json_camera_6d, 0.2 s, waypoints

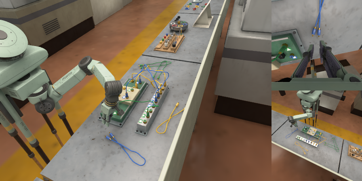R -158 170 1030, -21 74 63, -55 45 -71, 18. Base. Camera 893, -9 -77 -63
{"arm": {"position": [-0.158, 0.170, 1.030], "rotation": [0.809, 0.496, -0.316, -0.550, 0.447, -0.706], "gripper": 0.018}, "base": [0.000, 0.000, 0.000]}

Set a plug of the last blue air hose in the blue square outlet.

{"arm": {"position": [-0.159, 0.214, 1.039], "rotation": [0.776, 0.573, -0.263, -0.567, 0.451, -0.689], "gripper": 0.018}, "base": [0.000, 0.000, 0.000]}
